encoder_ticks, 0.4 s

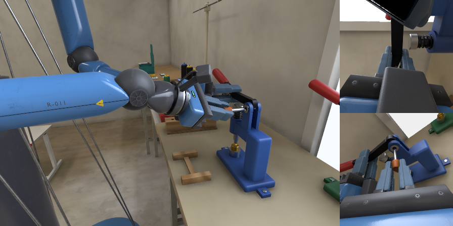R joints -14 -23 112 10 -21 -158, 484 -104 193, 89 28 -37, 6 -86 -50, 16. L joints -40 -2 82 -101 -37 5, 553 -13 206, 100 -7 -2, -1 18 -98, 22. Torso joints 802. Base. Camera 313 -501 358, 10 92 -37, 99 -12 -4
1894,1791,3321,2159,1804,252,16,1588,2022,2985,899,1623,2100,22,802,0,0,2048

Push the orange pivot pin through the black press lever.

1887,1797,3311,2120,1819,288,0,1586,2027,2957,871,1616,2135,0,802,0,0,2048
